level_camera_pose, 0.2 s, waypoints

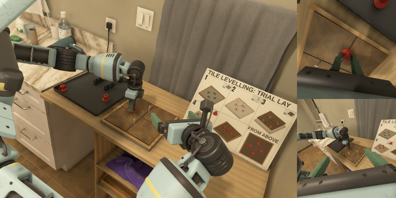R 128 429 518, -27 31 91, 96 4 27, 110. L 9 702 885, -1 100 0, 30 0 96, 27. Base. Camera 752, 8 59 81, 99 -13 0
R532607379473531591596504527110 L502676471499600500530500596027 B500500500

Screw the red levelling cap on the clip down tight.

L502676471499600500528500596000
